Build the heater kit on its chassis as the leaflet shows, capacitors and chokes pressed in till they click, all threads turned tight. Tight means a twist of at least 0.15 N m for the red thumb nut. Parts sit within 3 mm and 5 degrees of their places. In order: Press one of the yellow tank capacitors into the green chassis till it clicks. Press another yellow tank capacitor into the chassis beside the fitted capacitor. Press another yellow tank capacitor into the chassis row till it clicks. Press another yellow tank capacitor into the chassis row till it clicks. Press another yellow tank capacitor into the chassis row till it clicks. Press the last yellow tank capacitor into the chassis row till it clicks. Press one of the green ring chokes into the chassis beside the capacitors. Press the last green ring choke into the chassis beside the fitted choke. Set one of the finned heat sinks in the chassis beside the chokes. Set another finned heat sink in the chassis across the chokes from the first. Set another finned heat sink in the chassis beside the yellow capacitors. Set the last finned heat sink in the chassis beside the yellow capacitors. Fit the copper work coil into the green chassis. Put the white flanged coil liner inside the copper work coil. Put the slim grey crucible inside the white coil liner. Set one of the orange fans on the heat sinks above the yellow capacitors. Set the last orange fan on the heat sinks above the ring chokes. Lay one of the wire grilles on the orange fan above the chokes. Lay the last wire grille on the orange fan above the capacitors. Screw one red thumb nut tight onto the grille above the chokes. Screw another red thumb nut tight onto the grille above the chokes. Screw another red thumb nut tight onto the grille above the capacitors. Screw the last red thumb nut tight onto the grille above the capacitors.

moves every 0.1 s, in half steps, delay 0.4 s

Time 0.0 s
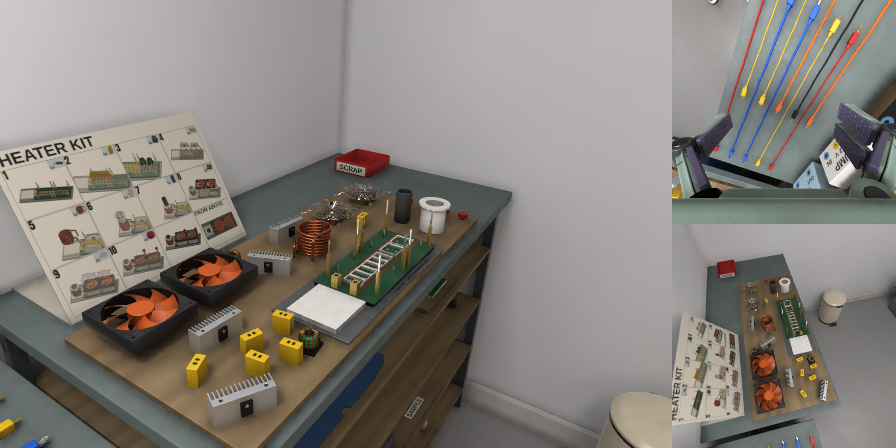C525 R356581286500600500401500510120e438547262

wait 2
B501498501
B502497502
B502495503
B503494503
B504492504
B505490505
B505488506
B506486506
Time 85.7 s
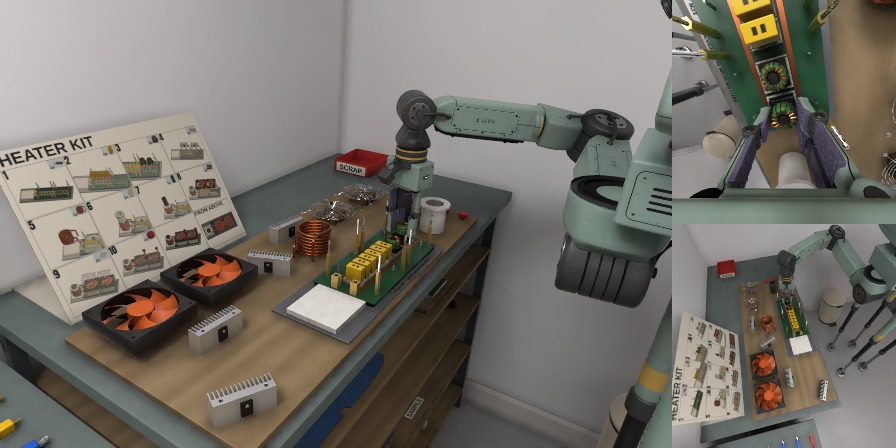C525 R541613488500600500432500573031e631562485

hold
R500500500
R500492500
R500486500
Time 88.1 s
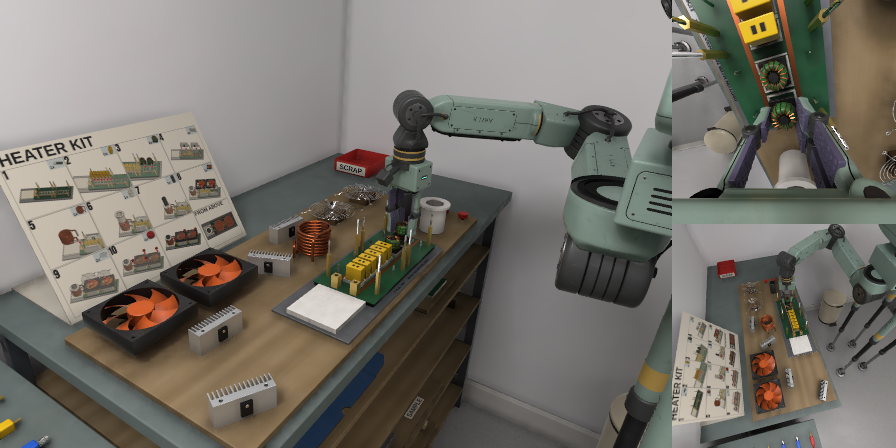C525 R541613488503600503432500573031e629560485

R499516498
R500510500
hold
hold
R499510498
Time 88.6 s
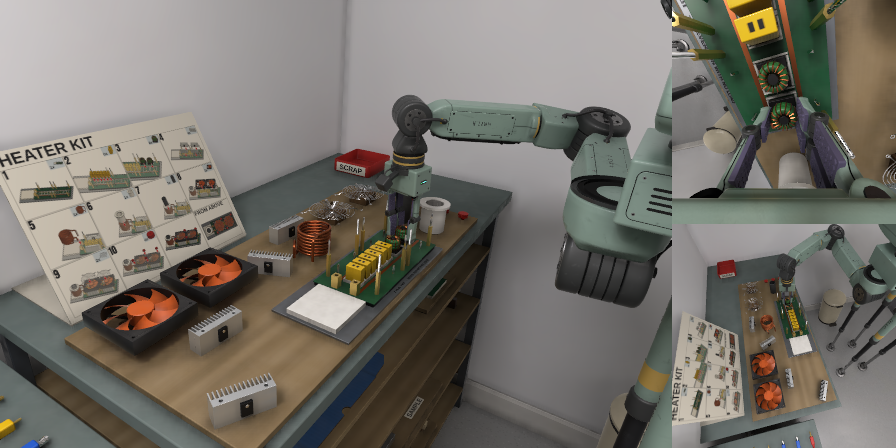C525 R541616488504600503432500573031e629561485

R499518498
R499524498
R500530500
R500532500
R501528497499500498500
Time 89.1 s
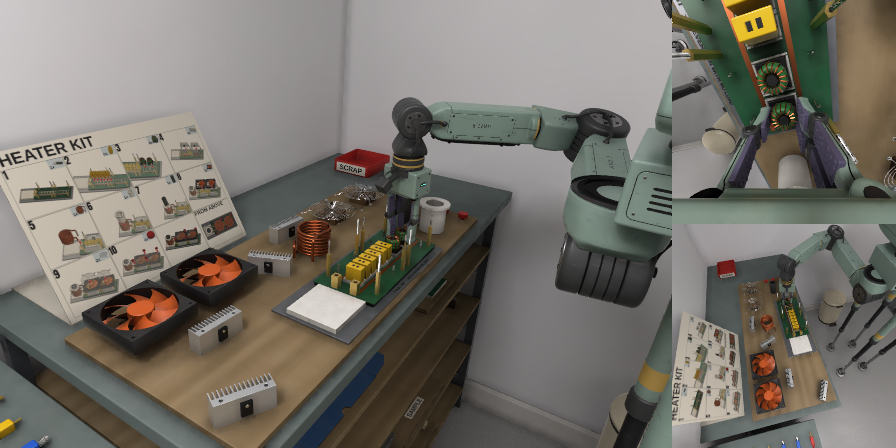C525 R541617488503600504432500573031e629562485

R499520498
R499508498
R499502498
R499496498
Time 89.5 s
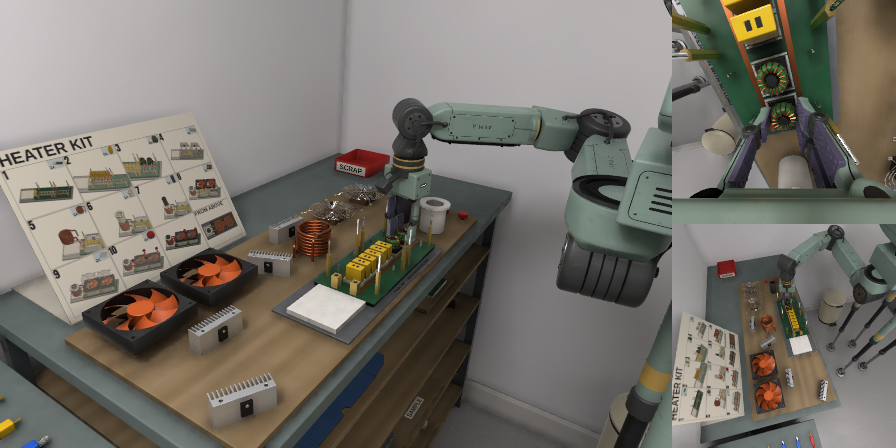C525 R541617488503600504432499573031e629562485

hold
hold
R499496498499500498510
hold
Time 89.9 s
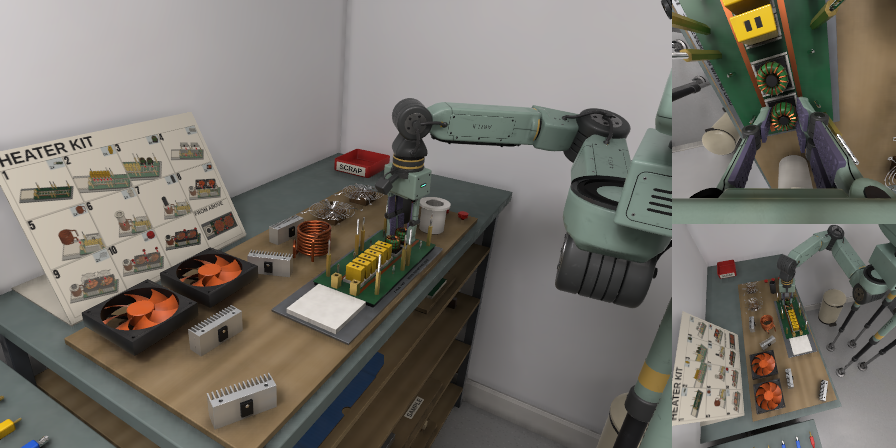C525 R541617488503600504432499573031e629562485

hold
hold
hold
hold
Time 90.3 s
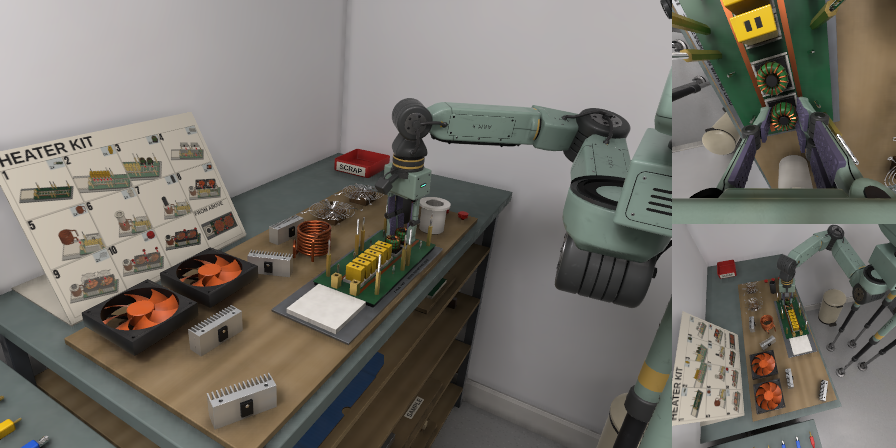C525 R541617488504600504432500573036e629561485

R500482500
R500462500
R494438496500504500500
R480426492500508500500
